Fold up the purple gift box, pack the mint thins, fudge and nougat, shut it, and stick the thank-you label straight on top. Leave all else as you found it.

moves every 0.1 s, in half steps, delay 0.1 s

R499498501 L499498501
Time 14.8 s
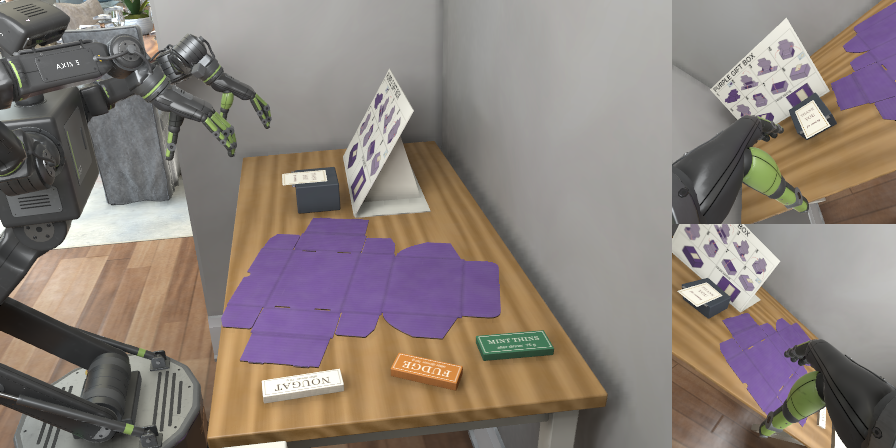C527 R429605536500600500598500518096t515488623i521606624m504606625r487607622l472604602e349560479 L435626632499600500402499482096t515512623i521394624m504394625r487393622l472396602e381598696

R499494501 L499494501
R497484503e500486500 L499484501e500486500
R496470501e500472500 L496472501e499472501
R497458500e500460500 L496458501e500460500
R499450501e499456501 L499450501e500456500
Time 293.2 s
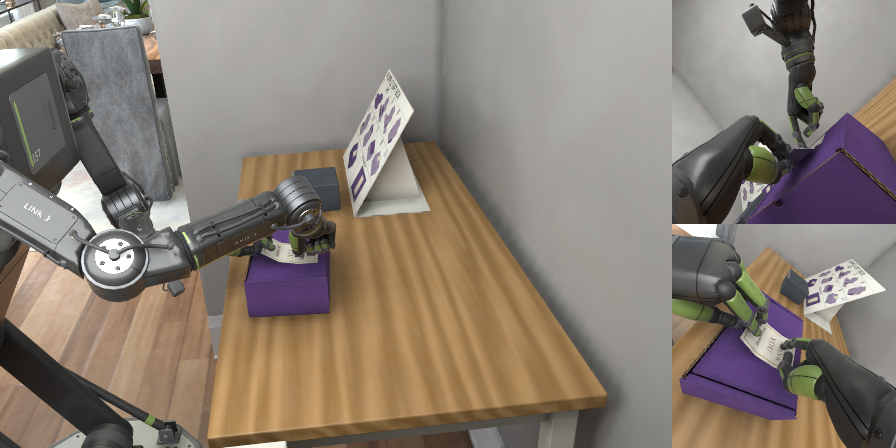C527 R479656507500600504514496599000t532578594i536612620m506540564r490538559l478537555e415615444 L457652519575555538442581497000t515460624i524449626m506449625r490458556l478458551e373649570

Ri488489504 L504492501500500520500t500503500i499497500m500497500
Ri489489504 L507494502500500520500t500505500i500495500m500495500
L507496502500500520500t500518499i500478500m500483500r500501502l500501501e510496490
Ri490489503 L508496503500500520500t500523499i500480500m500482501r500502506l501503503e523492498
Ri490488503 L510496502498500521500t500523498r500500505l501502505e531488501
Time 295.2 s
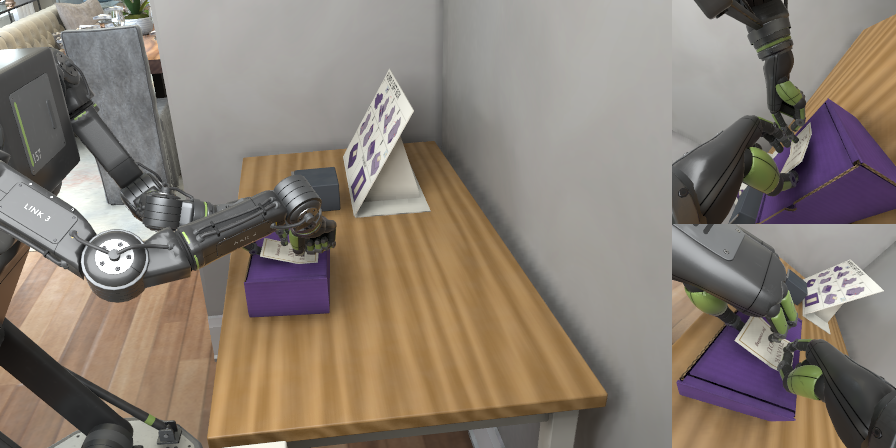C527 R479656508501600504514496599000t532578594i528610621m506540564r490538559l478537555e415616444 L459651519544582537413549497036t515479625i524428625m506428625r490460566l478461560e386643569

Ri496485504 L490500501
L489498500
Ri497485504 L489498500
L489500500
L489500503
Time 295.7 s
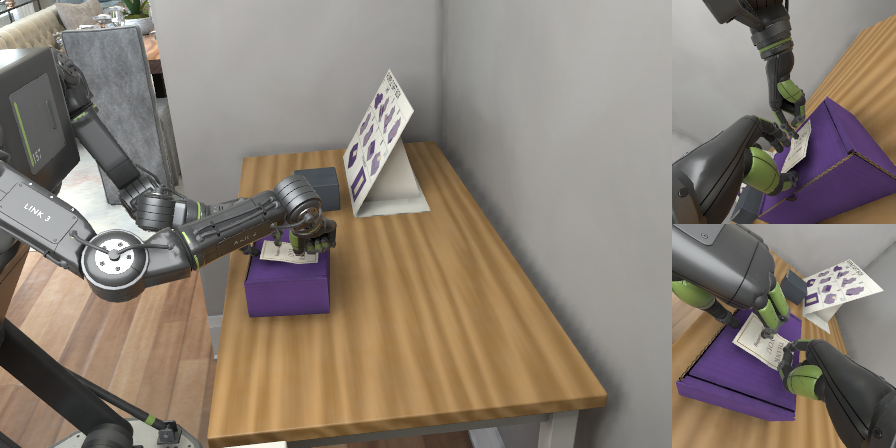C527 R479656508501600504514496599000t532578594i528610621m506540564r490538559l478537555e415616444 L456651519544582537413549497036t515479625i524428625m506428625r490460566l478461560e384644569

L490498501
hold
L499500501
hold
hold
hold
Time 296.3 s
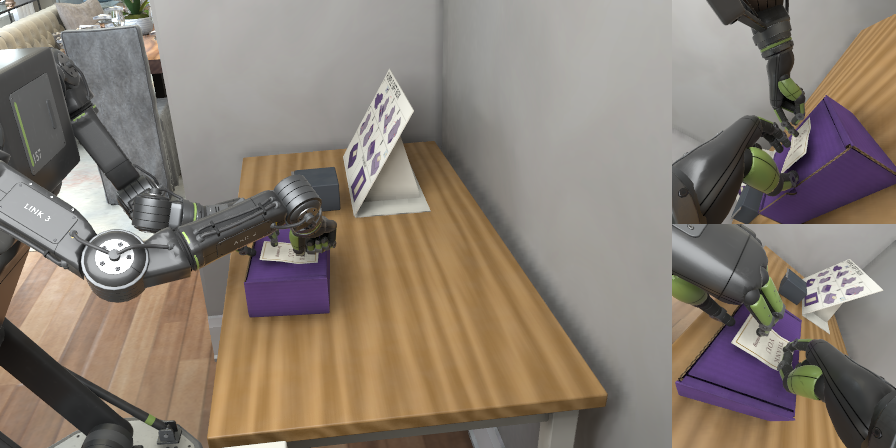C527 R479656508501600504515496599000t532578594i529610621m506540564r490538559l478537555e415616444 L455651519544582537413549497036t515479625i524428625m506428625r490460566l478461560e383644569

Ri496485505
L501500501
L503500500
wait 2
Ri496485504
R496518493 L497496503t500505500i500496501m500495500
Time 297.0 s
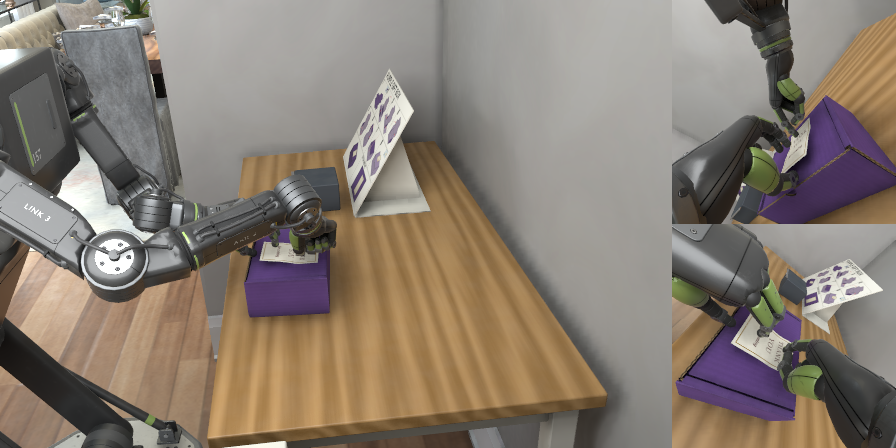C527 R479656508501600504515495599000t532578594i529610622m506540564r490538559l478537555e415616444 L455652519544582538413549497036t515479625i524428625m506428625r490460566l478461560e383644569

R482514493490504501500 L477476517t500516500i500484501m500484500
R463510494i497487503 L456452535t500517500i500484500m500484500
R448510495e478512466 L458446557e494504545
R441510496i500487503 L473452576e499498562
R441512496491500503500i501490502 L487458590e499496571
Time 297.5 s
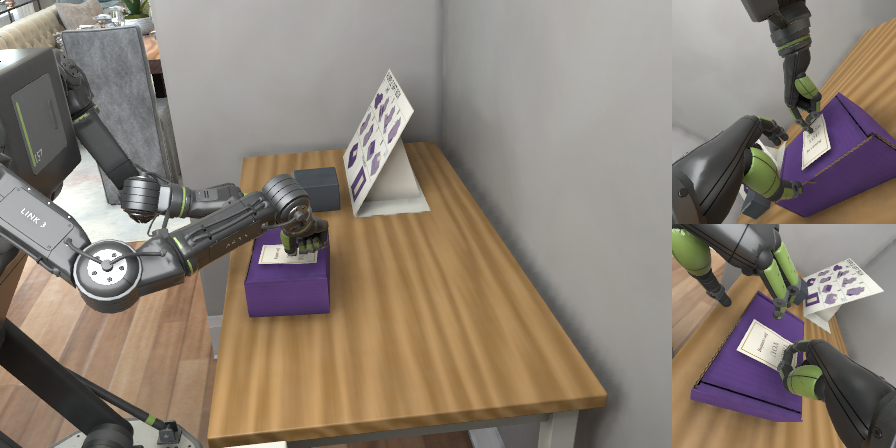C527 R474655507501600504517496598000t532578594i524607622m506540564r490538559l478537555e411618439 L449644526544582537413549497068t515494625i524412626m506412626r490460566l478461560e382645575

R445514498i502491502 L495462593e492496569
R448514498i503493502 L498466593e475502558
R449514499i504494502 L498466590e471500553
R455514499i505495501 L496472573
R463514497i505495501 L498478555
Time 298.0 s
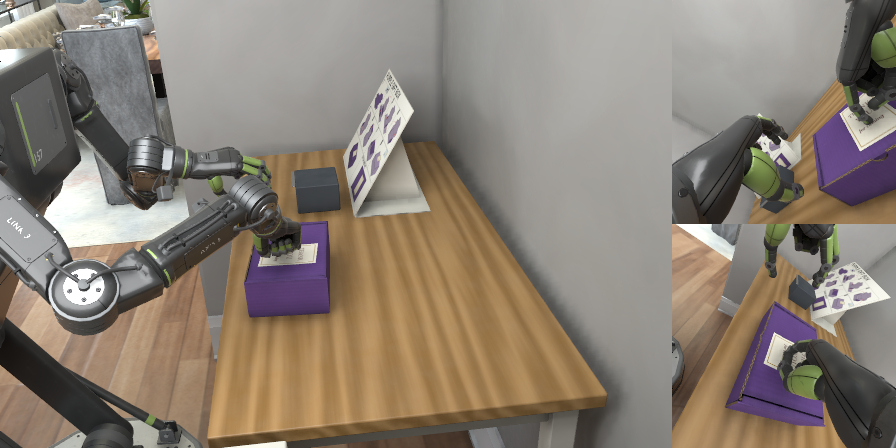C527 R462655507501600503518497598000t532578594i524605623m506540564r490538559l478537555e405621432 L448635550544582537412548497070t515496625i524411625m506411625r490460566l478461560e377645592

R486512497i505495501 L499488531
R509512497i505494501 L500494511
R530512496i505495501 L499498501
R547510497
R561510497
